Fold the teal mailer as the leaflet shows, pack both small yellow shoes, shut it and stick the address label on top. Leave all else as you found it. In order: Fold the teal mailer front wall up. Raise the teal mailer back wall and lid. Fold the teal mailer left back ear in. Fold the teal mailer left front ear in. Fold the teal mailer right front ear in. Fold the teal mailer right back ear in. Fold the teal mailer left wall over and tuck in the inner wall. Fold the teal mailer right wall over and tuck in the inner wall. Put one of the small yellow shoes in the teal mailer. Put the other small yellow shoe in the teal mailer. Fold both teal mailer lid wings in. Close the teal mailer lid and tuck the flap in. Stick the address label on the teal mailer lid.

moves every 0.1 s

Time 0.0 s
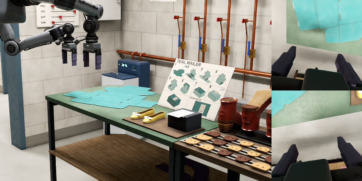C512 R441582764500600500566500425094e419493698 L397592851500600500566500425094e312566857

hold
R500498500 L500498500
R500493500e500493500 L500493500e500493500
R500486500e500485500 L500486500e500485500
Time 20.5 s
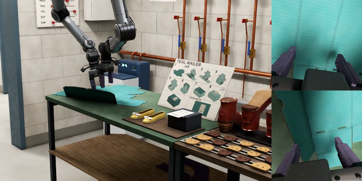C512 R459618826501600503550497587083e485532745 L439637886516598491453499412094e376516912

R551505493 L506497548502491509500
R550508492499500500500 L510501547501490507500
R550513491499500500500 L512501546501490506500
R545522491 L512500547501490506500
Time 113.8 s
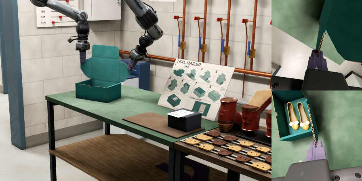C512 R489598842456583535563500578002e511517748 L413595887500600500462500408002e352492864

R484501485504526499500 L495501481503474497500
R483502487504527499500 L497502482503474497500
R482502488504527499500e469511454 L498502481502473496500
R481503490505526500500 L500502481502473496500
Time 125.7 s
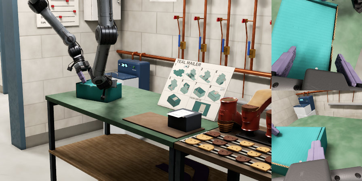C512 R465617830519525595598501480000e463534724 L428617848546582466447494415094e350499860

R510476477501502509507e522487465 L487471492496488503500e468482513
R512475476503504518511 L482476484493478505479e457491506
R511481474504506525500 L477483474490469507500e451499497
R510486476505508530511 L476487469489463508470e451506489
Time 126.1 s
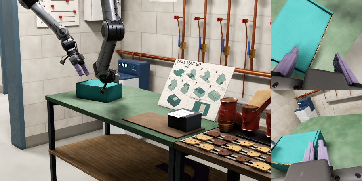C512 R470607819518527595593525475010e472528708 L420606842550583473477483404075e333495863

R510488476506509535500 L474490468490461508500e454508485
R510489474507509537508 L473491469490461508486e459509482
R511489474507509537500 L473491468489461508500e464509480
R511488475507509537507 L472491468489461508488e469510479
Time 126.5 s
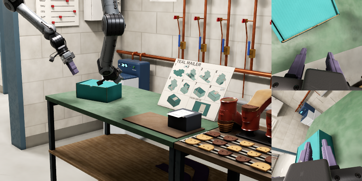C512 R474602808516528595561572469026e472520697 L408602828550586490538468413047e314498855

R511488475507509538500 L472491468489461508500e473510479
R510489475507509537505 L472491467490460508487e477511478
R509490478506508532500 L471492467490460509500e480511477
R507492482505506525500 L471492467489461509488e482511477
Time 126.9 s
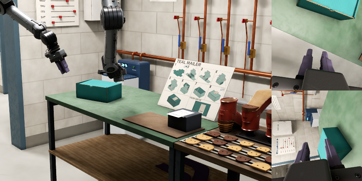C512 R479597797514527595510596472038e471513687 L396597813539592504584466458022e303503845

R504495491503503514500 L472491468490462508500e484511477
R502498498501501505500 L471491467490462508491e485511476
L474492469491465508500e486510476
L478494474492471507500e488508478
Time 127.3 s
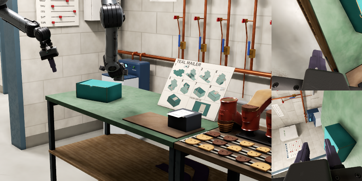C512 R480595795513526596496597474038e471511685 L383593799524597507596475516000e296507835

R500501500 L487496485495483504500e493504487
L496499496499494501500e498501496
hold
hold
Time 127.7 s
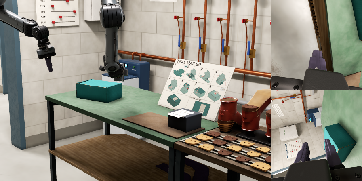C512 R480595795513526596496597474038e471511685 L380592795519598507593479532000e294508831

hold
hold
R499500500
hold
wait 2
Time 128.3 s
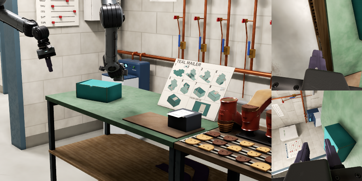C512 R479595795513526596497597474038e471511685 L380592795519598507593479531000e294508831

B500498497
B500492489
B500483477
B499473465
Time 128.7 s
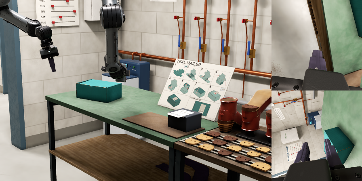C512 R486595789518526595495597475038e471511681 L386592794520598506594479527000e300508834

B498465454
B497459444
B497454437
B496449431
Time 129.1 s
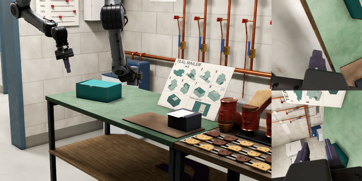C512 R507595763534526590491597476038e473511662 L410592786521598502597479509000e330508840

B495445427
B495444425
B495445426
R499500501 B495447428
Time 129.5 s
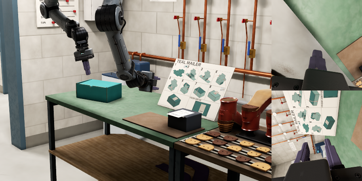C512 R527595725554526580486597479038e471511634 L438592770521598497597479487000e372508841

B496450432
B497454437
B497460446
B498467455
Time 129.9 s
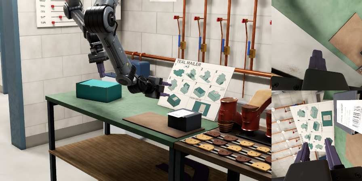C512 R536595692568526569482597482038e464511612 L457592752520598494593479469000e407508834

B499475466
B499483477
B499492489
hold
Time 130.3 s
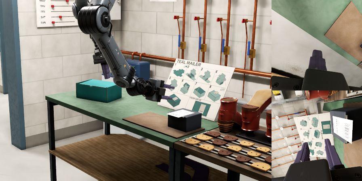C512 R538595681572526564481597483038e460511604 L462592746519598492591479464000e420508830

hold
hold
hold
hold
hold
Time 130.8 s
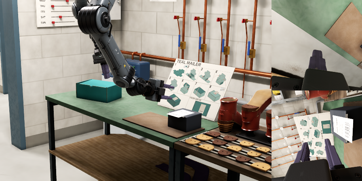C512 R537595682572526564481597483038e460511604 L462592746519598493591479464000e420508830

R498516500503500497500
R497533500505501494500
R496541503507501492500
R497542503507501492496
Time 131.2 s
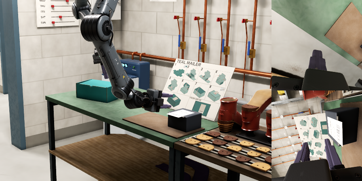C512 R536607682574515565489599490038e462521616 L462592746519598493591479464000e420508830

R500538503506500493500
R502533503504500495500
R505527504503500496500
R509517508503500497500
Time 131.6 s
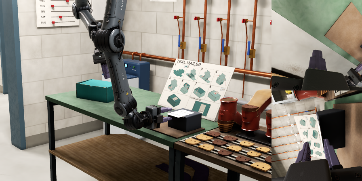C512 R537622684575503566498600498034e474533638 L462592746519598493591479464000e420508830

R512508511
R513504511500500500500
R511503509500500500500
R507501506
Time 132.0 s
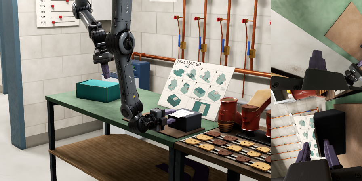C512 R543624689575500566500600500034e482536646 L462592746519598493591479464000e420508830

hold
hold
R500500499500500500467
hold
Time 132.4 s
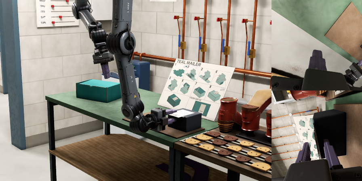C512 R543624689575500566500600500034e482536646 L462592746519598493591479464000e420508830

hold
hold
hold
hold
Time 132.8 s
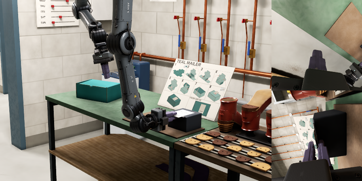C512 R543624689575500566500600500004e482536646 L462592746519598493591479464000e420508830

hold
hold
hold
hold
R500487500
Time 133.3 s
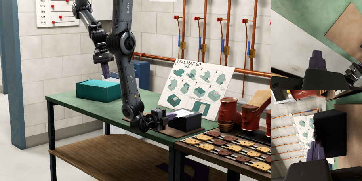C512 R543624689575500566500600500000e482536646 L462592746519598493591479464000e420508830

R499473500
R490465506500498500500
R480464516499495500500
R465472529499490501500
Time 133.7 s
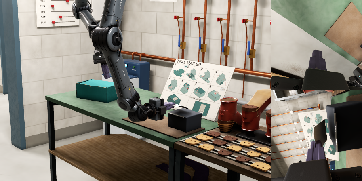C512 R539610693573501569500600499000e468529629 L462592746519598492591479464000e420508830

R453483538499487501500
R448489543500486500500
R447490543500485500500
R448490542499485501500
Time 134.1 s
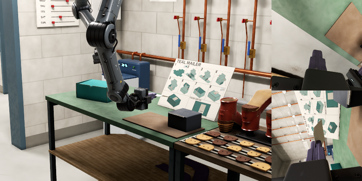C512 R517604711557503582499600498000e465526623 L462592746519598493591479464000e420508830

R448491541498485501500
R453492537499487501500
R462492530499489500500
R478495518499493500500
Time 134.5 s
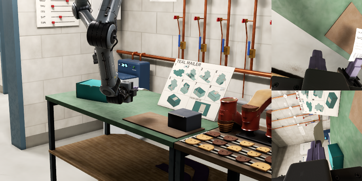C512 R496600727540505591498600495000e465525622 L462592746519598493591479464000e420508830

hold
hold
hold
hold
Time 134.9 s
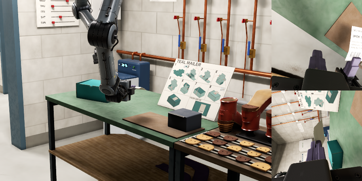C512 R495600728538506592498600495000e465526622 L462592746519598493591479464000e420508830

B500504500
R500500500 B500511498
B499519496
B499526495
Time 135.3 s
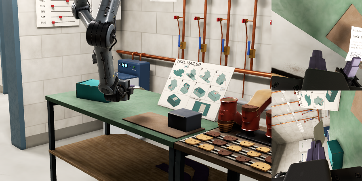C512 R493600732538506592498600495000e463526626 L460592750519598492591479463000e419508834

B499533494
B499540493
B499547492
B499552491
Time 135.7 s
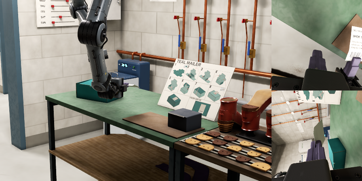C512 R485600746540506591498600495000e452526641 L452592765519598492590479461000e413508850

B498556489
B498561488
B499564488
B499567488
